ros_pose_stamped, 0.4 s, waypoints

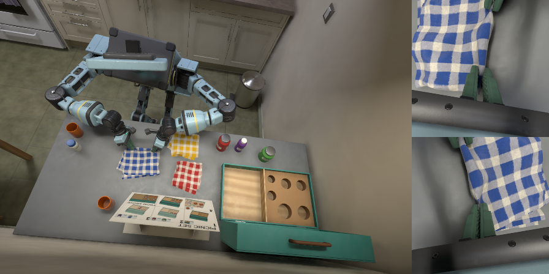R 532 54 24, 27 42 -87, 93 10 34, 3. L 514 171 26, 35 -35 -87, -94 -11 -34, 10. Base. Camera 899 404 1111, -44 3 -90, -20 97 13
right_pose: {position: {x: 0.5325, y: 0.0537, z: 0.0243}, orientation: {x: -0.618, y: -0.742, z: -0.257, w: 0.034}}
right_gripper: {position: 0.0032}
left_pose: {position: {x: 0.5139, y: 0.1707, z: 0.0260}, orientation: {x: 0.698, y: -0.667, z: 0.258, w: 0.005}}
left_gripper: {position: 0.0100}
base: {forward: 0.0000, left: 0.0000, turn_left: 0.000}

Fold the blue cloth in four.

right_pose: {position: {x: 0.5297, y: 0.0535, z: 0.0247}, orientation: {x: -0.620, y: -0.743, z: -0.251, w: 0.037}}
right_gripper: {position: 0.0263}
left_pose: {position: {x: 0.5140, y: 0.1708, z: 0.0262}, orientation: {x: 0.698, y: -0.668, z: 0.259, w: 0.005}}
left_gripper: {position: 0.0052}
base: {forward: 0.0001, left: 0.0000, turn_left: 0.000}
